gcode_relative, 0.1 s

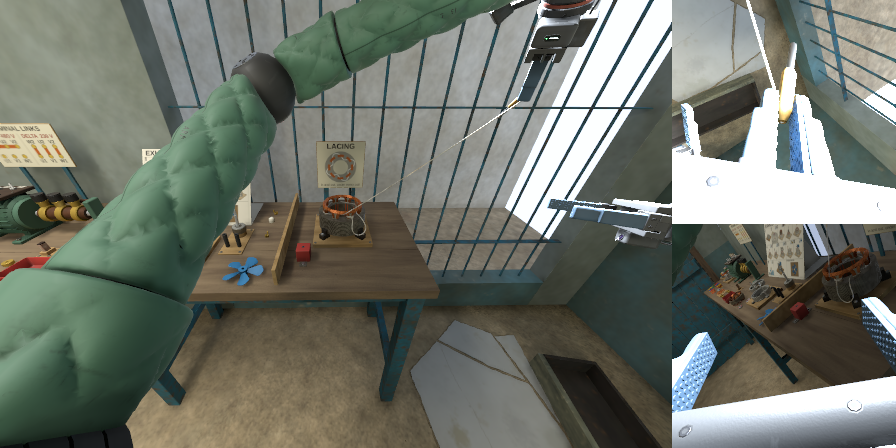R 602 -255 303, 20 98 -7, 93 -21 -29, 110. L 733 -165 478, 44 -11 -89, 85 -27 45, 10. Camera 136 34 493, 80 26 -54, 31 -95 0

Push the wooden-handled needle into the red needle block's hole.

T1 G91 G1 X0.3 Y-0.2 Z-0.2
T2 G91 G1 X5.6 Y-17.1 Z19.5 A-2.5 B1.8 C2.1 S0.0
